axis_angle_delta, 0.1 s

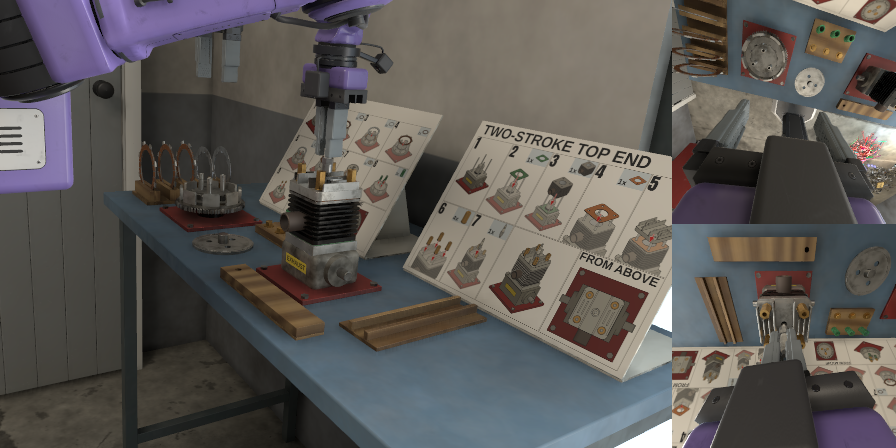R 514 -124 220, 0 0 -100, -12 99 0, 11. L 488 204 304, 0 0 -100, 0 -100 0, 94. Base. Camera -61 -867 371, 61 75 -28, 79 -61 8

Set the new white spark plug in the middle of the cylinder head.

right position: 0.0 0.0 -0.2; gripper: 0.0
left position: 0.0 0.0 0.0
base: 0.0 0.0 0.0
